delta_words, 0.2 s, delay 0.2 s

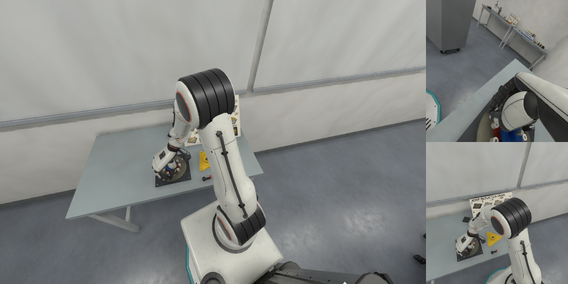R -248 752 370, 5 100 -6, -89 2 -46, 4, tips 22 54 177, 34 79 178, 9 79 177, -15 61 80, -31 59 72. Camera 804, 0 77 64, 100 0 0

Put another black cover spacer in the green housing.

R right 0 tipaway 0 close 1t500500500i500500500m500500500r500500499l501500500
